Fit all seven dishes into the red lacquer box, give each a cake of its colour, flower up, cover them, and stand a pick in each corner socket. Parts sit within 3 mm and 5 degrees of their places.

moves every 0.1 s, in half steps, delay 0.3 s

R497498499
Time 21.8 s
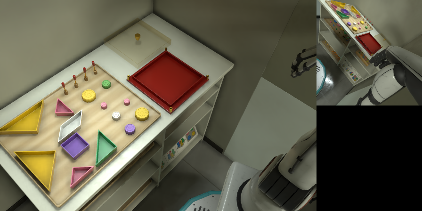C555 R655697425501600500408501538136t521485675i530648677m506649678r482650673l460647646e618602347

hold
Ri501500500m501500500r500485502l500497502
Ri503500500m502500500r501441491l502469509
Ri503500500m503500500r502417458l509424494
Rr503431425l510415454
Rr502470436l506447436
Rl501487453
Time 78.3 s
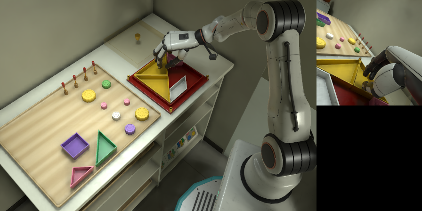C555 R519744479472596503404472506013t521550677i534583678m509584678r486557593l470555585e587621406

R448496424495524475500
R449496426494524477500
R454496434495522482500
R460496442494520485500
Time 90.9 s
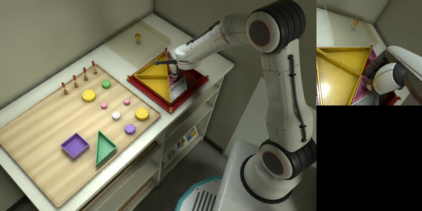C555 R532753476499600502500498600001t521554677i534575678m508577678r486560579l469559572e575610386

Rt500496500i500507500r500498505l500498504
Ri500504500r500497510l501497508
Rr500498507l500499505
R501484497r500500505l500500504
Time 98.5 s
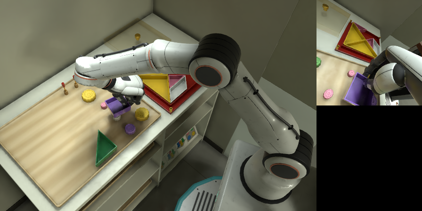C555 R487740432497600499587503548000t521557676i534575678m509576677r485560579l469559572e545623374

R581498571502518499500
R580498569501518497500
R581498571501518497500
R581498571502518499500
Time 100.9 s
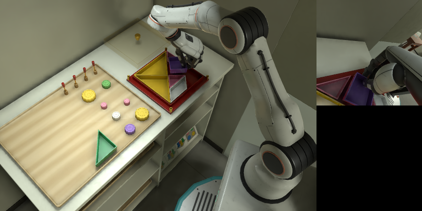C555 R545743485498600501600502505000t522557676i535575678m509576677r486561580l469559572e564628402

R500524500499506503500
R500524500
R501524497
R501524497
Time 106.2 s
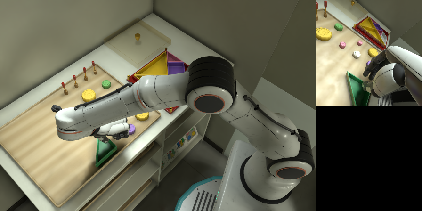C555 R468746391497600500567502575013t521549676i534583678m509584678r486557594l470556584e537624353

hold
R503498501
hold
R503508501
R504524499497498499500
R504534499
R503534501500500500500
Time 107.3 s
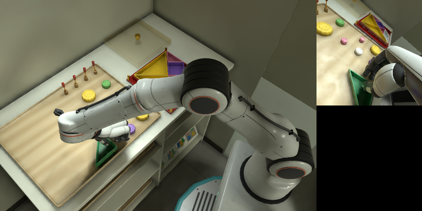C555 R468754391498600499566502575013t521549676i534583678m509584678r486557594l470556584e534628354

hold
Rt500505500i500495500m500496500
hold
Ri500495500m500496500
Rt500504500i500495500m500496500
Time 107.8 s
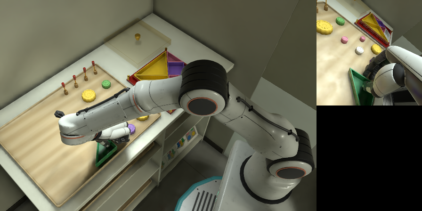C555 R468755391498600499566502575011t521550677i534582678m509583678r486557594l470556584e534627354

Rt500499500i500495500m500496500
Rt500499500i500496500m500495500
Rt500505498i499497498m500499499
Rt502519494i498493497m499495497r500501497l500500497
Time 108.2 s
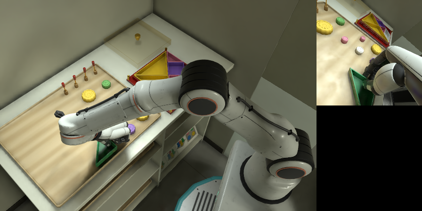C555 R468754391498600499566502575001t521554677i534576679m509577678r486557594l470556584e534627354

Rt503529489i497489495m499490494r500500496
Rt504531487i496486494m499487493r500500496l501501496
Rt503529488i496485494r500500496l501501496
R503486501r500500496
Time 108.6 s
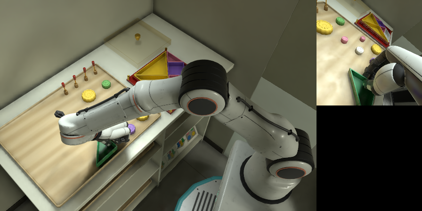C555 R468755391498600499566502575000t521557676i534575678m508576677r486557591l470556582e534627354

R503464501r500501496l500501497
R508444509r500501496l500501497
R524434525
R545442544r500501496l500501497
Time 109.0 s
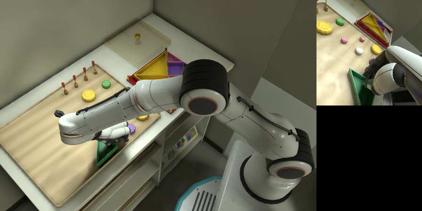C555 R469753391498600499566502575000t521557676i533575678m509576677r486557587l470557578e535627354

R563462563
R574482575
R578492580r499502498l500501498
R578496577
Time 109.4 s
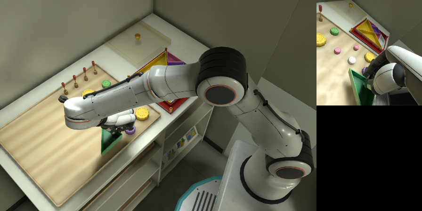C555 R475740398497600499566503575000t521557676i533575678m509576677r486558582l469558574e542619355

R578498577
R578498577
R578498577
R579498579502502499500
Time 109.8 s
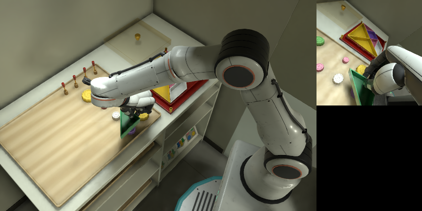C555 R494739418497600498566503575000t521557676i533575678m509576677r486560580l469559572e555611363

R578498577
R578498577
R578498577
R575498577
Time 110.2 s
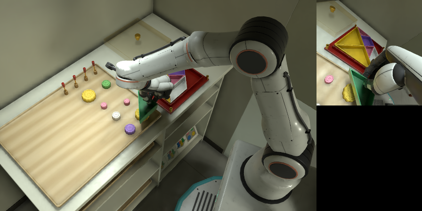C555 R510739435497600498566504575000t521557676i533575678m509576677r486560580l469559572e563608368

R576498578
R577500576
R578500577
R575498577
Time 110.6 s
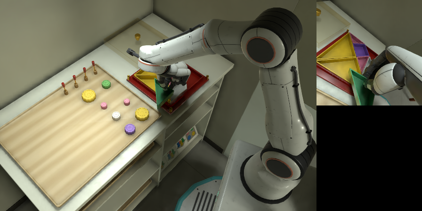C555 R525739450497600497566504575000t521557676i533575678m509576677r486560580l469559572e568607372

R575498577
R574502575
R573504574
R561508563
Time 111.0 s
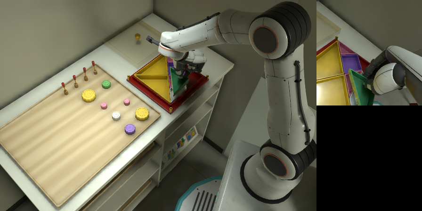C555 R543739469498600497566504575000t521557676i533575678m509576677r486560580l469559572e575607380

R544516545
R525516526
hold
R501498502
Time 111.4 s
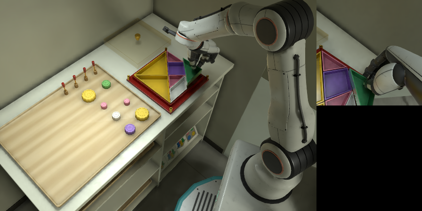C555 R557742483498600497566503575000t521557676i533575678m509576677r486560580l469559572e578610387

hold
hold
hold
R499498498
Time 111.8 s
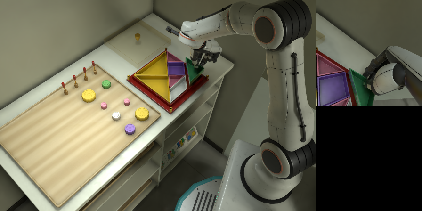C555 R558743484498600498566503575000t521557676i533575678m509576677r486560580l469559572e578610388

R498498497
hold
R501498497
R501498497
hold
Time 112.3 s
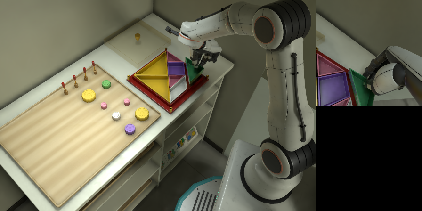C555 R558743484498600499566502575000t521557676i533575678m509576677r486560580l469559572e578610388

R501500497499502503500
R501508497501504504500
R502518496501506504500
R501520494503506501500
R499516496507504495500
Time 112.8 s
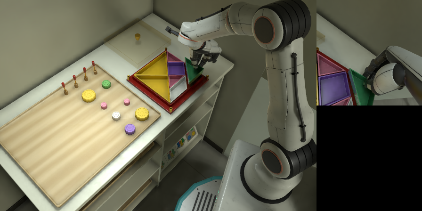C555 R557744484497600499568503574000t521557676i533575678m509576677r486560580l469559572e578611388

R497512495507500493500
R497512495507500493500
R499512498
R502512499
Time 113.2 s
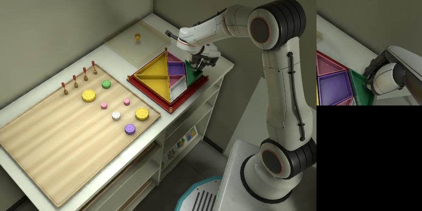C555 R557748484498600502570500572000t521557676i533575678m509576677r486560580l469559572e577612390

R502506499
R501500497
hold
hold
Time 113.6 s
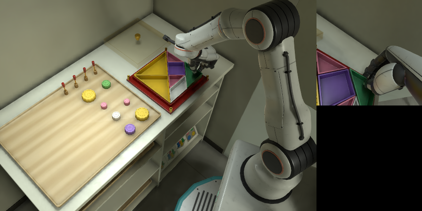C555 R557751484501600504570496572000t521557676i533575678m509576677r486560580l469559572e574614391

Rt501514495i499493497m499494497
Rt499500500i500499500m500499500
Rt500499500i500501500m500501500
Rt500499500i499502500m500502500
Rt500499499i500503500m500503500
Rt500499499i500503500m500504500
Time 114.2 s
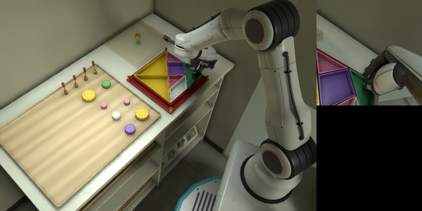C555 R557751483501600504570496572000t521554677i534576678m509576677r486560580l469559572e574614391

Rt500496500i500506500m500507501r500499502l501498504
Ri500505500m500508502r500497509l500498504
Rt501497501m501507502r500498508l501497508
Rm500501501l500499505
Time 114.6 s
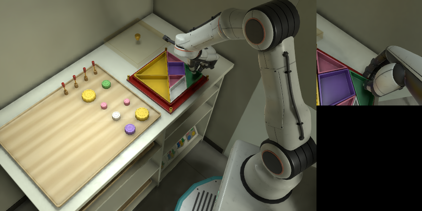C555 R557751483501600504570497572004t521553676i533579678m509579676r486560580l469559572e574614391

R502490499r500500503l501500504
R502476499m500498500r500500503l501500502
R500468500496500501500r500500503l501500502
R500472500491500501500r500500503l500500502
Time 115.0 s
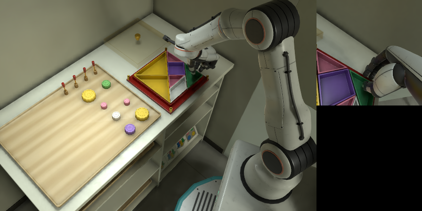C555 R557750483501600504570497572013t521549677i533583678m509585678r486558589l469556580e575613391

R500482500494500502500l500500502
R502492499r500500502
Rl501499501
R502498499l501499501
